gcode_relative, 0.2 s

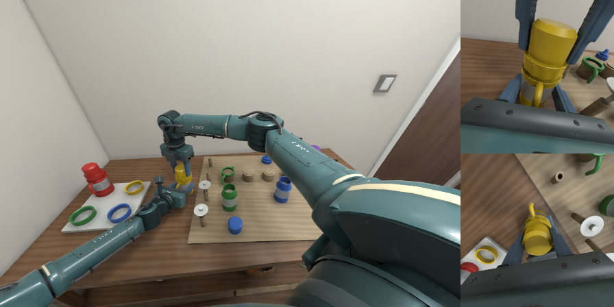R 594 -158 937, 1 0 -100, -83 -55 -1, 49. L 593 -157 864, 63 -72 -30, -75 -66 -1, 57. Base. Head -35 34. Camera 100 -50 1335, 68 -47 -56, -57 -82 0

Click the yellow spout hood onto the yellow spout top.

T1 G91 G1 X-0.3 Y0.3 Z-5.8 A0.0 B0.0 C0.0 S38.8
T2 G91 G1 X0.0 Y0.0 Z0.0 A0.0 B0.0 C0.0 S47.6
